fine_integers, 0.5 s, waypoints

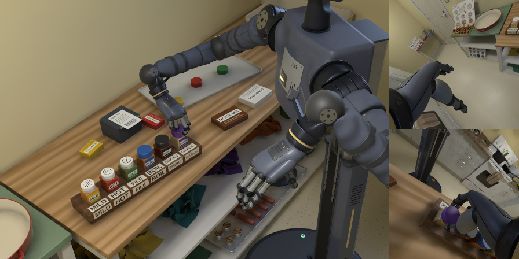R 409 -285 115, 0 0 -100, -50 87 0, 47, tips 15 14 124, 24 76 125, 7 77 125, -10 40 66, -22 39 59. L 373 441 463, 0 0 -100, -100 0 0, 96, tips 15 12 123, 21 -106 124, 4 -106 125, -13 -107 122, -28 -104 102. Base. Camera 693 1162 1238, -18 -77 -61, -96 28 -6
40898,-28491,11509,-8067,30321,48,4705,1508,1443,12446,2388,7640,12549,673,7655,12516,-1015,4035,6553,-2153,3946,5931,37315,44072,46299,22197,-22226,22,9600,1504,1200,12308,2111,-10566,12423,400,-10620,12530,-1255,-10690,12154,-2815,-10437,10222,0,0,0

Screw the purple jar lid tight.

40961,-28529,11317,296,31403,-22,2937,1784,4579,11726,2198,6020,12248,613,6113,12095,-1009,4028,6029,-2007,3953,5507,37344,44013,46313,22197,-22228,16,9600,1504,1200,12308,2111,-10566,12423,400,-10620,12530,-1255,-10690,12154,-2815,-10437,10222,-3,-2,-3
